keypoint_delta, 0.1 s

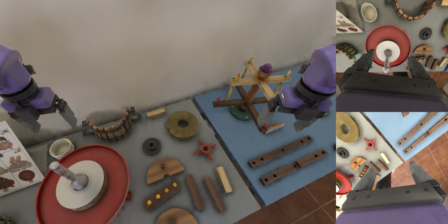R 328 394 264, 0 100 0, 99 0 -17, 94. L -332 395 262, 1 100 -1, 98 -1 18, 94. Base. Head 0 52. Camera 756, 0 79 61, 100 0 0

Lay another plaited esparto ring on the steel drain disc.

R501499496500500501500500501 L501499498500500500500500500 B513500515 E500499
